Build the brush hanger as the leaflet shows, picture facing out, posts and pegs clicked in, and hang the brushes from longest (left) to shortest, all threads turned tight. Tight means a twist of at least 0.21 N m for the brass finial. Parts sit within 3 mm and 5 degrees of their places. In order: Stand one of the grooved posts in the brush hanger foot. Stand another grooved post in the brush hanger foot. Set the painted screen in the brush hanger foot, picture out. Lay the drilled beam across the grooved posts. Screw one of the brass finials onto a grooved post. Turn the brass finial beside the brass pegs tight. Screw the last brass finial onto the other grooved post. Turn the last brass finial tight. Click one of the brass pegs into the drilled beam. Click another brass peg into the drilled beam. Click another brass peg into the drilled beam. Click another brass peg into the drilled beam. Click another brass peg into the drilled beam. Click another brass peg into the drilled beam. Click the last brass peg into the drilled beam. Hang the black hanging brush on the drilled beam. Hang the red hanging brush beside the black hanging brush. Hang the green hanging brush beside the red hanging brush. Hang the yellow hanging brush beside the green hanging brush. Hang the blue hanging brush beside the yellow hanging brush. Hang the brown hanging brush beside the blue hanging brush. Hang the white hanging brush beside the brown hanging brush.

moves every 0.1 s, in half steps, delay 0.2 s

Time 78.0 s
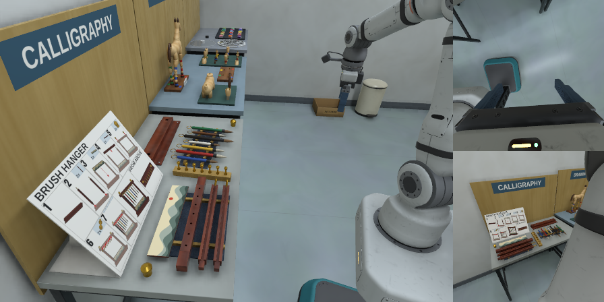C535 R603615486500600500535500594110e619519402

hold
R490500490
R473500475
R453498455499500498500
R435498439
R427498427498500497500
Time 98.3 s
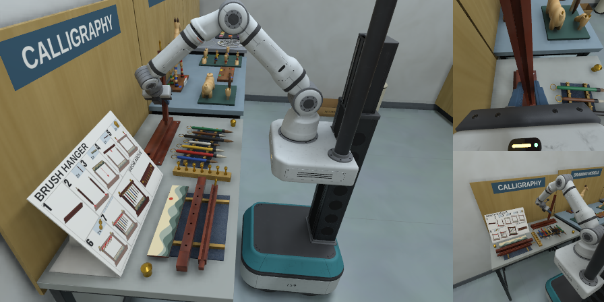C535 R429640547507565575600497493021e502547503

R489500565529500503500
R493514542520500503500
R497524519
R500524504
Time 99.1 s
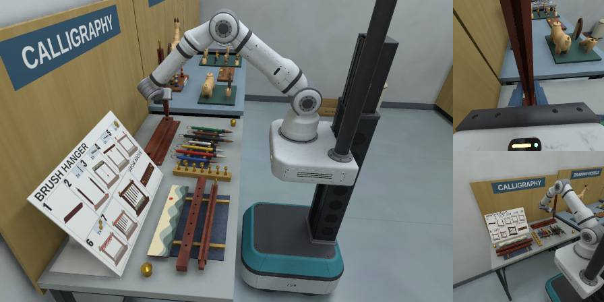C535 R427643559506550586600500493021e496554507

R502500499
R500508500
R497516499
R496522500
R497522499
R500520500
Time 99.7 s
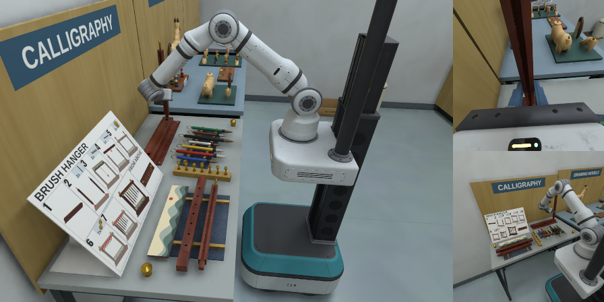C535 R427645559506550586600500493021e495556507

R500516500
hold
R501516502498500501500
hold
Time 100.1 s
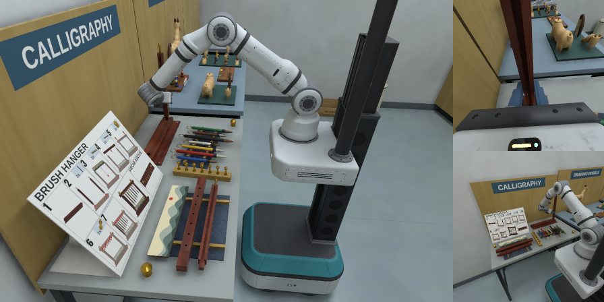C535 R427647559506549587600501493021e494557506

hold
R499514503
R499512503
R501506502498500501500
R500502500
R500496500
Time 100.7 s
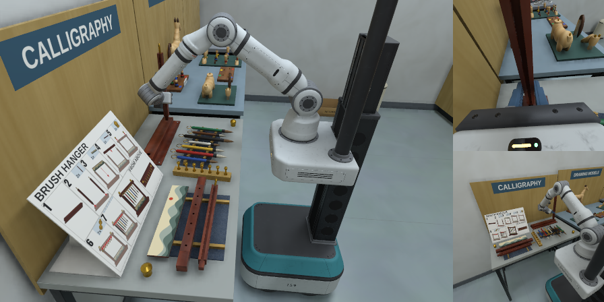C535 R427647559505549587600501493021e494557506

R499494498
R499498498497500499500
R499504498
R499512498
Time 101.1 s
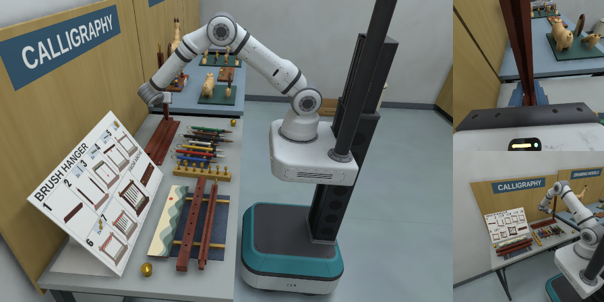C535 R427646559505550586600501493021e494557506

R501510497
hold
hold
hold
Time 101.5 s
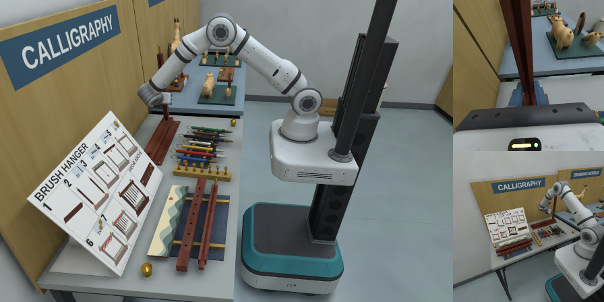C535 R427648558506550586600501493021e494558506

hold
R501512502
R501524502
R500530500
R500526500
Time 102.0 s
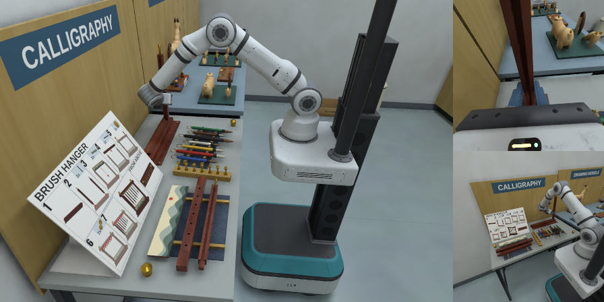C535 R427651559506550586600501493021e493559506

R500518500
R501516502
R501506504
R501498504
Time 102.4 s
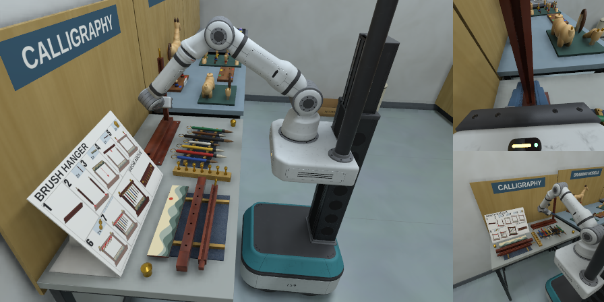C535 R426652558505549587600501493021e492560506

R501496504
hold
hold
R501496504498500501511
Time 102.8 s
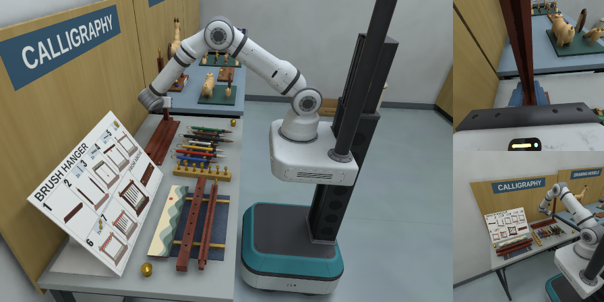C535 R426652558506550587600501493021e492560506

hold
hold
hold
hold
hold
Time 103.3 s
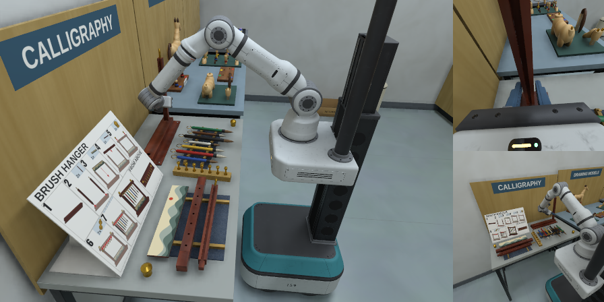C535 R427652559506550586600501493032e492559506

R499496492
R497490477
R499482455
R504478434496500500500
